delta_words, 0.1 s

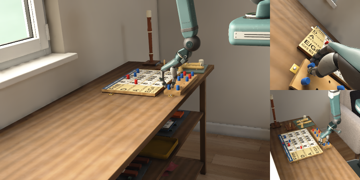R 133 496 1565, -1 100 0, -87 -1 49, 15, tips 15 32 125, 24 61 126, 7 63 125. Base. Camera 1318, -2 31 95, 100 7 0

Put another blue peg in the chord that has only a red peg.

R up 4 tipaway 0 close 9t500505500i500494500m500495500 B500500500
